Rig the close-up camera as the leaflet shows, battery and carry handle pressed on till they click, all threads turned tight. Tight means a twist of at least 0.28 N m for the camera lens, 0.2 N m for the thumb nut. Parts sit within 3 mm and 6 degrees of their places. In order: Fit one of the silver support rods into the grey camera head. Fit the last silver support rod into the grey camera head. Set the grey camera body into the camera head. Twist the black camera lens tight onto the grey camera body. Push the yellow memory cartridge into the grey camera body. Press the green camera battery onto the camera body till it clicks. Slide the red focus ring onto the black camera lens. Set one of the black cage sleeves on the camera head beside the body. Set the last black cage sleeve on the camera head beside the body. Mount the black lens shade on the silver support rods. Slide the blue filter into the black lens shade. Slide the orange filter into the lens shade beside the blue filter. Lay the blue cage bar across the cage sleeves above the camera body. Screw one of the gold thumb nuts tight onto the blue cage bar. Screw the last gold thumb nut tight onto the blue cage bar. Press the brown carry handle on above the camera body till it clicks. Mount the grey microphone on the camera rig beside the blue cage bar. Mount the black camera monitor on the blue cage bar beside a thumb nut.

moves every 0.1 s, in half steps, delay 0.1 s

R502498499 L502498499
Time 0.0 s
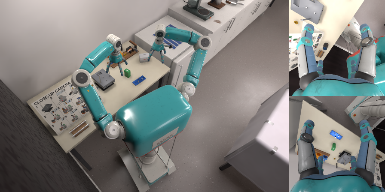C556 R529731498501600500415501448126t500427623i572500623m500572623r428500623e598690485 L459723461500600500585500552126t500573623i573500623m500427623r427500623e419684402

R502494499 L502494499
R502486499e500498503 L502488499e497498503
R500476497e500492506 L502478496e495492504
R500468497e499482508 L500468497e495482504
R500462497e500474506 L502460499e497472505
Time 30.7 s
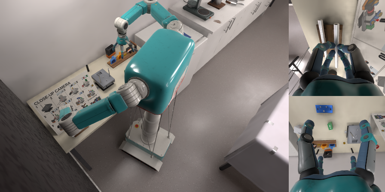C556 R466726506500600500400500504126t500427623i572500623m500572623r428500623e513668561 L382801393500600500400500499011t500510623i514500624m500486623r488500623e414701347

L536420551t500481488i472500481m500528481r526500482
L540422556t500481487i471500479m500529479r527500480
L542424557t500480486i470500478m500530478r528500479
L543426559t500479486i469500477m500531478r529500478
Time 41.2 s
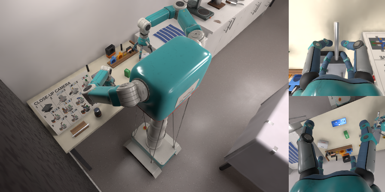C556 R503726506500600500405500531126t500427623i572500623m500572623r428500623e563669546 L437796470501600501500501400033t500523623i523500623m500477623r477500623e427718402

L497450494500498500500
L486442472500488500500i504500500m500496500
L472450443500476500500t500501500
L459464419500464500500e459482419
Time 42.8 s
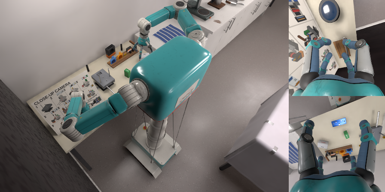C556 R503726506500600500405500531126t500427623i572500623m500572623r428500623e563669546 L399787401501600501598500479042t500528623i528500623m500472623r472500623e418703337

L454536413498460500500e516492466
L470548441500474500500
L486550472500488500500
L499534492500496502500
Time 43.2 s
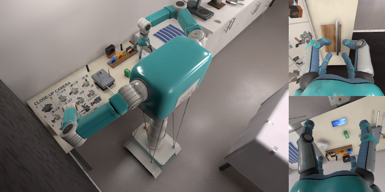C556 R503726506500600500405500531126t500427623i572500623m500572623r428500623e563668546 L392795388501600501600499499042t500528623i528500623m500472623r472500623e420703333

hold
L502498500500500500500
hold
hold
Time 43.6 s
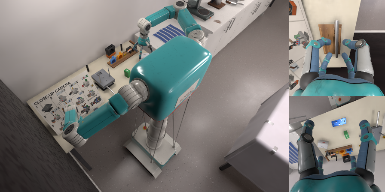C556 R503726506500600500405500531126t500427623i572500623m500572623r428500623e563668546 L392798388500600501600500500042t500528623i528500623m500472623r472500623e421705334

L500498500
hold
L500506500
L500522502
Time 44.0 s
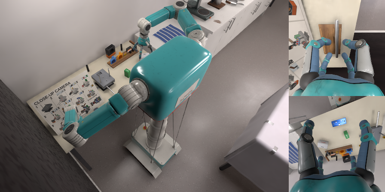C556 R503726506500600500405500531126t500427623i572500623m500572623r428500623e563668546 L392799388500600501600500500042t500528623i528500623m500472623r472500623e421706334

L501532504
L502534502
L502532500
L502532500
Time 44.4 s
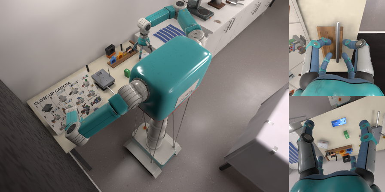C556 R503726506500600500405500531126t500427623i572500623m500572623r428500623e563668546 L392805389501600501600499500042t500528623i528500623m500472623r472500623e422710337

L500524500
hold
hold
L502496500
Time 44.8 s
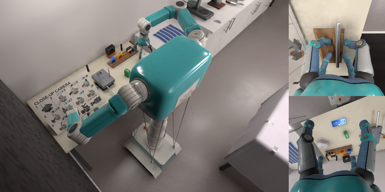C556 R503726506500600500405500531126t500427623i572500623m500572623r428500623e563668546 L392810389501600501600499500042t500528623i528500623m500472623r472500623e423713339

hold
Lt500495500i494500500m500505500r504500500
hold
Lt500495500i494500500m500505500r504500500
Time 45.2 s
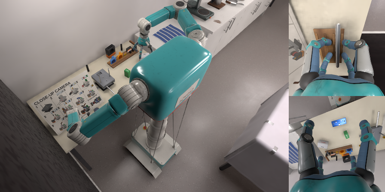C556 R503726506500600500405500531126t500427623i572500623m500572623r428500623e563668546 L392810389500600501600500500038t500525623i525500624m500474623r474500623e423713339

Lt500495500i494500500m500505500r504500500
Lt500495500i494500500m500505500r504500500
Lt500495500i494500500m500505500r504500500
Lt500495500i494500499m500506499r504500500
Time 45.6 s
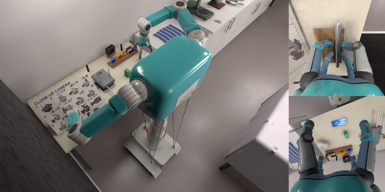C556 R503726506500600500405500531126t500427623i572500623m500572623r428500623e563668546 L392810389500600501600500500026t500519623i519500624m500480623r478500623e423713339

Lt500495500i494500499m500506499r504500500
Lt500495500i494500500m500505500r504500500
Lt500495500i495500500m500504500r505500500
Lt500501500i501500500m500504500r505500500
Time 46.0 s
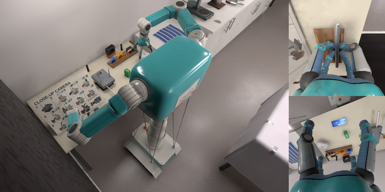C556 R503726506500600500405500531126t500427623i572500623m500572623r428500623e563668546 L392810389500600501600500500015t500514624i513500624m500486623r483500623e423713339

Li501500499m500505500r505500500
Lt500501499m500501500r505500500
Lt500494497i492500496m500507496r506500497
Lt500491496i488500495m500511494r510500494
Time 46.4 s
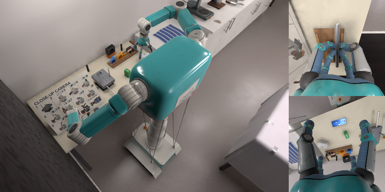C556 R503726506500600500405500531126t500427623i572500623m500572623r428500623e563668546 L392809389500600501600500500013t500514623i513500623m500488624r486500624e423713339

Lt500491496i487500494m500512493r511500493
Li487500493m500513493r513500493
Lt500491496i485500492m500514492r514500492
Lt500490495i484500491m500516491r516500491
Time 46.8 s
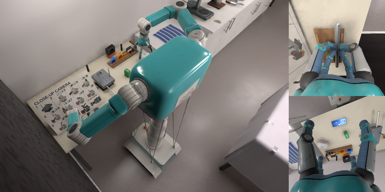C556 R503726506500600500405500531126t500427623i572500623m500572623r428500623e563668546 L392809389501600501600499500011t500513622i512500623m500488623r486500623e423713339

Lt500489494i483500490m500517490r517500490
Lt500488494i482500490m500518489r518500490
Lt500490495i484500491m500516491r516500491
Lt500498498i494500496m500506496r507500496
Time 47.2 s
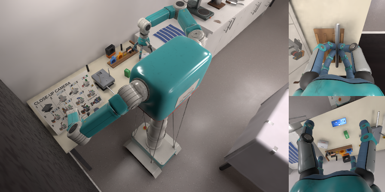C556 R503726506500600500405500531126t500427623i572500623m500572623r428500623e563668546 L392809389501600501600499500011t500513623i512500623m500488623r486500623e423713339

Lt500507500i506500499m500494499r496500499
Lt500510501i510500500m500490500r492500500
Lt500511501i512500501m500488500r491500500
Lt500505501i508500501m500493501
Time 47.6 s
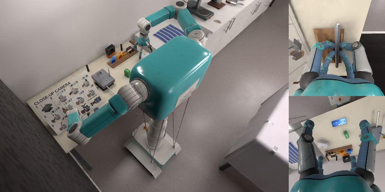C556 R503726506500600500405500531126t500427623i572500623m500572623r428500623e563668546 L392810389501600501600499500024t500520623i518500622m500482623r481500623e423713339

Li503500500r497500500
hold
hold
hold
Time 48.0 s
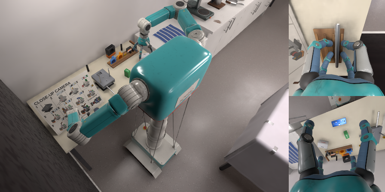C556 R503726506500600500405500531126t500427623i572500623m500572623r428500623e563668546 L392810389500600501600500500032t500523624i523500623m500477623r477500623e423713339

hold
hold
L500498500
hold
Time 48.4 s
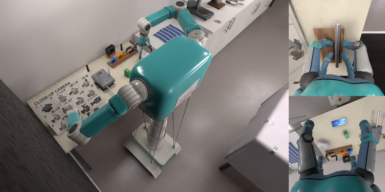C556 R503726506500600500405500531126t500427623i572500623m500572623r428500623e563668546 L392810389500600501600500500032t500523624i523500623m500477623r477500623e423713339

L500496500
hold
hold
L500500498
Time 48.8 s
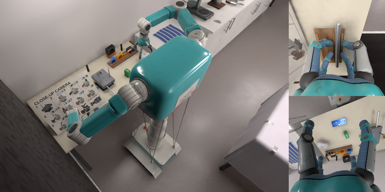C556 R503726506500600500405500531126t500427623i572500623m500572623r428500623e563668546 L392809389500600501600500500032t500523624i523500623m500477623r477500623e423713339

L500502498
hold
L502498500
hold
hold
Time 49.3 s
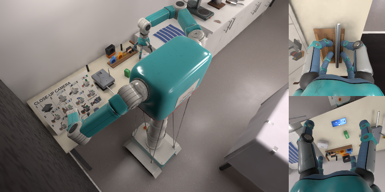C556 R503726506500600500405500531126t500427623i572500623m500572623r428500623e563668546 L392810389500600501600500500032t500523623i523500623m500477623r477500623e423713339

Lt500495500i497500501m500505500r503500501
Lt500494500i496500501r504500501
Lt500494500i496500500m500505500r505500500
Lt500494500i494500500m500506500r506500500
Lt500494500i494500500m500506500r506500500
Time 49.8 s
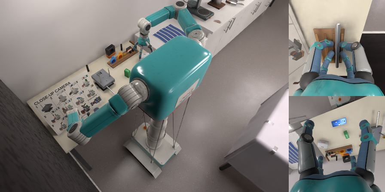C556 R503726506500600500405500531126t500427623i572500623m500572623r428500623e563668546 L392810389500600501600500500023t500517624i520500623m500481623r480500624e423713339

Lt500499500i495500500m500506500r506500500
Li494500499m500506499r506500499
Lt500501499i494500499m500501499r501500499
Lt500491496i492500496m500508495r509500495
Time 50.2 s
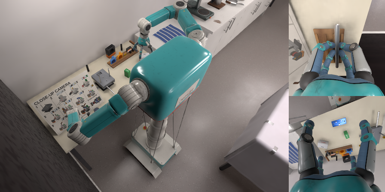C556 R503726506500600500405500531126t500427623i572500623m500572623r428500623e563668546 L392810389500600501600500500016t500516624i514500624m500487624r485500624e423713339

Lt500490496m500509495r510500495
hold
Li492500496m500509496r511500495
Li491500495m500511495r512500494
Lt500492496i489500494m500512494r514500493
Lt500491495i488500493m500513493r515500492
Lt500490495i487500493m499514493r516500492
L500498500t500490495i485500492m499516492r518500491
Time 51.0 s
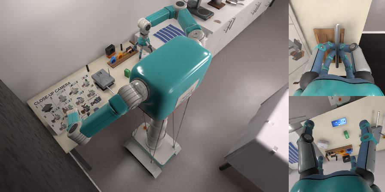C556 R503726506500600500405500531126t500427623i572500623m500572623r428500623e563668546 L392810389500600501600500500011t500512623i512500623m500488623r486500623e423713339

L500496500t500488494i484500490m500517490r518500490
L500494500i483500489m500518489r519500489
L500488500t500487493i481500489m500520488r520500488
L502470500500502500500t500486492i480500488m500521487r522500487
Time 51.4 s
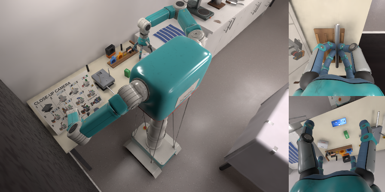C556 R503726506500600500405500531126t500427623i572500623m500572623r428500623e563668546 L392809389500600501600500500011t500512623i512500623m500488623r486500623e423713339

L504450501500506500500t500485492i479500487m500522486r523500486
L513426508500512500500t500484491i478500485m500523485r524500485
L525412521500520500500t500484490i477500484m500524484r525500484
L539414539500528500500t500483490i476500484m500525483r526500483
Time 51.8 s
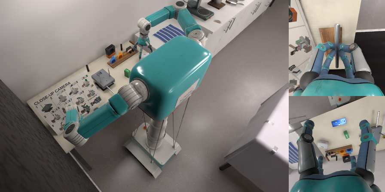C556 R503726506500600500405500531126t500427623i572500623m500572623r428500623e563668546 L394797390500600501600500494011t500512623i512500623m500488623r486500623e421707335

L554426555500532500500t500482489i475500482m500526482r527500482
L565444566500534500500t500481488i474500481m500527480r528500480e483488522
L572460571500538500500i473500480m500528479r529500479
L575474575500540500500t500480487i472500479m500529478r530500478
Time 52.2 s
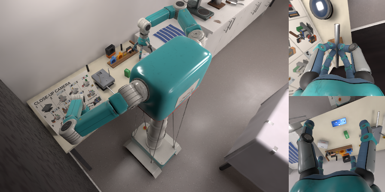C556 R503726506500600500405500531126t500427623i572500623m500572623r428500623e563668546 L408783405500600501594500466010t500512623i512500623m500488623r486500623e417701338

L575482577500542500500t500479486i471500478m500530477r531500477
L577488577500544500500t500482489i475500482m500526482r527500482
L579494576500546500500
L577498577500546500500
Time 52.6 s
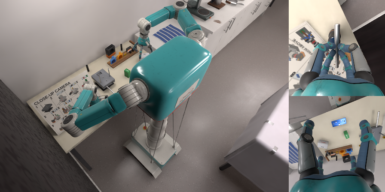C556 R503726506500600500405500531126t500427623i572500623m500572623r428500623e563668546 L424781421500600501578500438010t500512623i512500623m500488623r486500623e416709351

L577500577500546500500
L577502579500546500500
L577504577500546500500
L577506577500544500500e515522597
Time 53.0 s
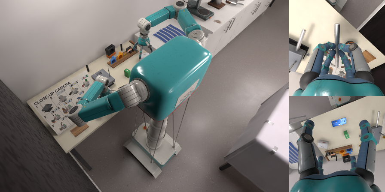C556 R503726506500600500405500531126t500427623i572500623m500572623r428500623e563668546 L440782438500600500553500415010t500512623i512500623m500488623r486500623e418716370

L577508577500542500500
L577510577502540500500
L576514575502538500500
L572524571500536500500
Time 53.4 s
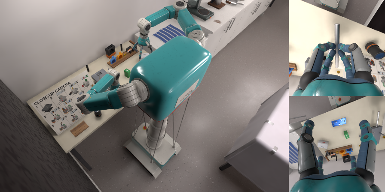C556 R503726506500600500405500531126t500427623i572500623m500572623r428500623e563669546 L454784453500600501528501404010t500512623i512500623m500488623r486500623e421720386

L559536567500532500500
L522546558502528500500t500481488i473500481m500528480r528500480
L482548547502522500500t500479485i471500477m500530476r531500476
L465532539500514500500t500477484i468500474m500533473r534500473
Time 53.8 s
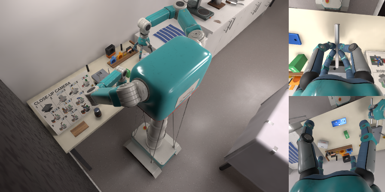C556 R503726506500600500405500531126t500427623i572500623m500572623r428500623e563669546 L463793466500600501506501400010t500512623i512500623m500488623r486500623e431723402

L468510532500508500500t500476482i467500472m500534471r535500471
L480498519t500478485i469500476m500532475r533500475
Lt500482489i475500482m500526482r527500482
L500496498
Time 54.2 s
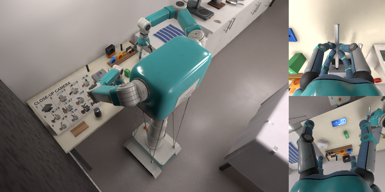C556 R503726506500600500405500531126t500427623i572500623m500572623r428500623e563669546 L457796472500600501501501400010t500512623i512500623m500488623r486500623e433722407

hold
L500498500
L497500504
L491502509500498502500
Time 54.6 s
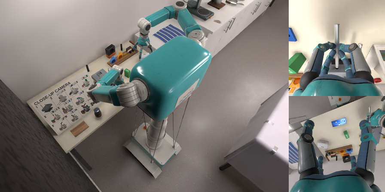C556 R503726506500600500405500531126t500427623i572500623m500572623r428500623e563669546 L457796472500600501501501400010t500512623i512500623m500488623r486500623e433722406

L487500512
L489498511
L491498507t500481488i473500481m500528480r528500480
Lt500479485i470500477m500530476r531500476
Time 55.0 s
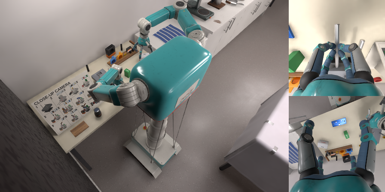C556 R503726506500600500405500531126t500427623i572500623m500572623r428500623e563669546 L454797475500600501502501400010t500512623i512500623m500488623r486500623e434721408

Lt500477484i468500474m500533473r534500473
Lt500476482i467500472m500534471r535500471
hold
hold
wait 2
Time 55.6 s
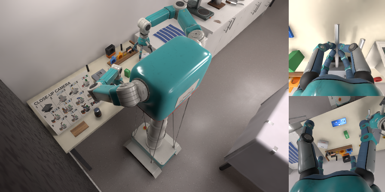C556 R503726506500600500405500531126t500427623i572500623m500572623r428500623e563669546 L454797475499600501501501400010t500512622i512500623m500488623r487500623e434721408

hold
L494498503
L487498510
L482498517
L480498519
L482498517
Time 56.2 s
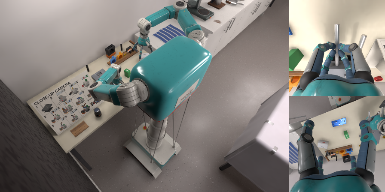C556 R503726506500600500405500531126t500427623i572500623m500572623r428500623e563669546 L451797478499600501501501400010t500512622i512500623m500488623r487500623e435720411

L485498512
L487498510
L489498510
hold
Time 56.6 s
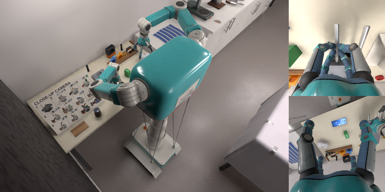C556 R503726506500600500405500531126t500427623i572500623m500572623r428500623e563669546 L449797480500600501501501400010t500512622i512500623m500488623r487500623e436719413

hold
hold
Lt500489493i480500487m500521486r521500486
Lt500509498i507500500m500493500r493500500
hold
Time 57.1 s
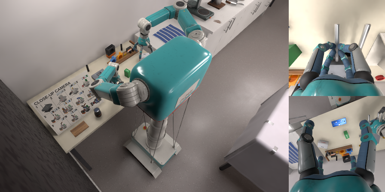C556 R503726506500600500405500531126t500427623i572500623m500572623r428500623e563669546 L449797480500600500501500400011t500512622i512500623m500488623r487500623e436719413

L496498503t500509497i507500499m500493499r493500499
Lt500508500i507500499m500493499r493500499
Lt500503502i506500500m500493499r494500500
Lt500501503i504500501m500495501r496500501
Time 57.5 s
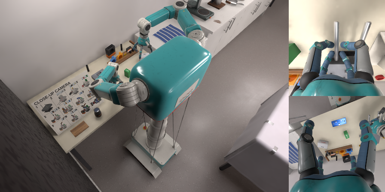C556 R503726506500600500405500531126t500427623i572500623m500572623r428500623e563669546 L448797481499600501502501400029t500523620i520500622m500480622r479500622e436719413

Lr499500501
Lt500500501i501500501r500500501
Lt500500501m500500501
hold
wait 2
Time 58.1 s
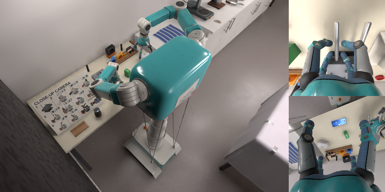C556 R503726506500600500405500531126t500427623i572500623m500572623r428500623e563669546 L448797481500600501502501400033t500523623i523500623m500476623r477500623e436719413

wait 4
E492500
E470499
E437499
E404498
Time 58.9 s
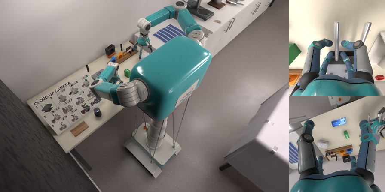C556 R503726506500600500405500531126t500427623i572500623m500572623r428500623e563669546 L448797481500600501502501400033t500523623i523500623m500476623r477500623e436719413

E379497
E367496
E371496
E391497
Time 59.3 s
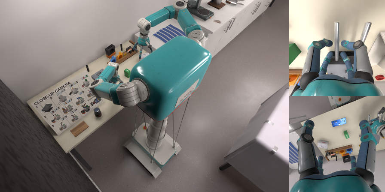C556 R503726506500600500405500531126t500427623i572500623m500572623r428500623e563669546 L448797481500600501502501400033t500523623i523500623m500476623r477500623e436719413

E424498
hold
hold
hold
